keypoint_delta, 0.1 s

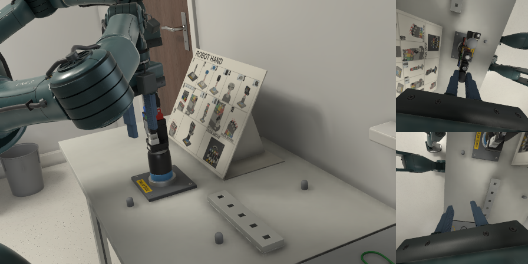R -142 318 892, 0 100 1, 70 -1 71, 40. L -166 285 1163, 2 100 0, -91 2 -42, 16. Base. Camera 567, -4 36 93, 99 10 0

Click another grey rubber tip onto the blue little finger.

R501500501500500499500501499 L502512501502499501491500496
